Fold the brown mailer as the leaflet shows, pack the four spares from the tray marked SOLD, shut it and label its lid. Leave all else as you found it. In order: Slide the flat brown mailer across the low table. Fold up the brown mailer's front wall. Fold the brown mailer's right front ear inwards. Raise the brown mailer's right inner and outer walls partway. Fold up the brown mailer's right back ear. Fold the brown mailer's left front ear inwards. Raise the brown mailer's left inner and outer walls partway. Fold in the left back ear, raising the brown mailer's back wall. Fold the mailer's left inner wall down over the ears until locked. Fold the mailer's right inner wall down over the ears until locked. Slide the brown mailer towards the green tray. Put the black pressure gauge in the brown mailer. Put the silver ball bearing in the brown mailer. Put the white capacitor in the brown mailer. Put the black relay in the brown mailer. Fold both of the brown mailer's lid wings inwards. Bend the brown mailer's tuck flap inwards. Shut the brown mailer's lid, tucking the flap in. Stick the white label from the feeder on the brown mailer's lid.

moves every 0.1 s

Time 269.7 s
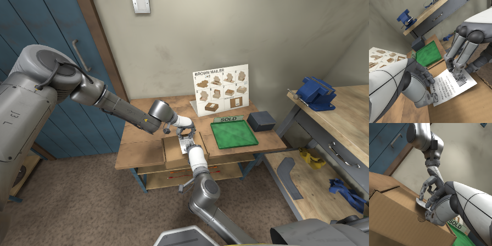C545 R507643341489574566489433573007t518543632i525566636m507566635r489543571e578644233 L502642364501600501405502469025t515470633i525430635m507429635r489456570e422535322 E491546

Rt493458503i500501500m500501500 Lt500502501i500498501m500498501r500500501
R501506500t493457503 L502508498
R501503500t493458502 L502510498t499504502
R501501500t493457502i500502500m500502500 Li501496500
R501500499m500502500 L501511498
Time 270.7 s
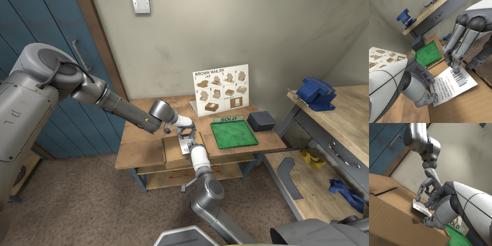C545 R510639340489574566489433574025t515528635i525569636m507569635r489543571e580643231 L502642364501600501405501469027t515470634i526427635m507427635r489456571e423535322 E491546

R518504489t496475500 Lt499504502m500499501
R514503491e514495491
Rt496474501 Lt499507502
Rt496475501 Lt498509502
R504502496 Lt498511502
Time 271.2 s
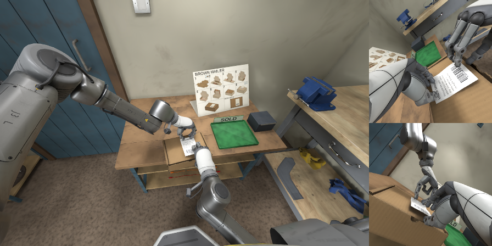C545 R514640337489574566489433573023t515530635i525569636m507569635r489543571e584642228 L503642364501600501405501469023t516467633i526427635m507428635r489456571e423535322 E491546

Rt496476501 Lt498512502
Lt498513502
Rt496477501 Lt498513502
Rt496478500 Lt498513502
hold
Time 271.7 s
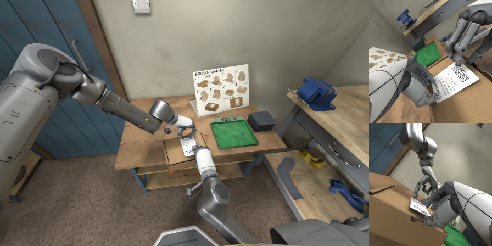C545 R514640337489574566489433573023t515530635i525569636m507569635r489543571e584642227 L503642364501600501405501469027t515470634i526427635m507427636r489456571e423535322 E491546

Rt497479500 Lt498511502
hold
Rt497480501 Lt498510502m500499500
hold
Rt497481501
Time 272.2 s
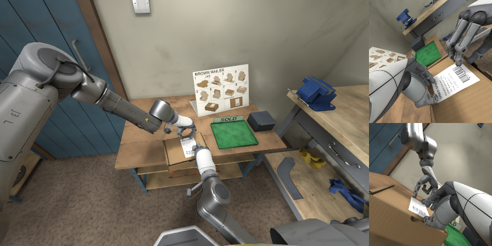C545 R514640337489574566489433573023t515530634i525569636m507569635r489543571e584642227 L502642364501600501405501469031t515474634i526427635m507426636r489456571e423534322 E491546

Lt499507502
Rt497482502 Lm500501499
Lt499506501
Rt497483502 Lt499505501m500501500
hold
Rt497484501 Lt499503500
hold
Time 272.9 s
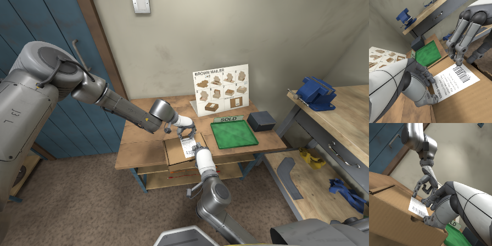C545 R514640337489574566489433574023t515530634i525569636m507569635r489543571e584642227 L502642364500600501405500469031t514475635i526427635m507427635r489456571e424534322 E491546

Rt497485501 Lt500502500
R502501499t499494501i500499500m500499500
R500500502t500501499i500498499m500498499 Lt500501501
R498497505t500507499i500495499m500496499r500501498
R498492505t501513497i499493498m500495498r500500497 Lt500500501
